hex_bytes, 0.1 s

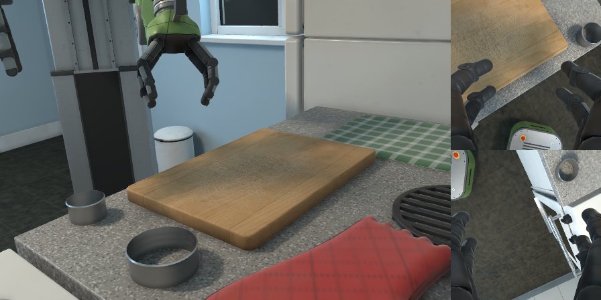R -343 94 668, 14 99 -6, 38 -11 -92, 126, tips 18 -74 147, 18 74 147, -18 74 147, -18 -74 147. L -87 168 743, 8 84 -54, -96 -8 -27, 79, tips 18 48 146, 18 -47 146, -18 -47 146, -18 47 146. Camera 303, -2 34 94, 100 6 0

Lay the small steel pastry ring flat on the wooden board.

8008008008008008000008008008008008008008008008008008008008598ED88E7FF8988355E1800800800800800800800800800800800800
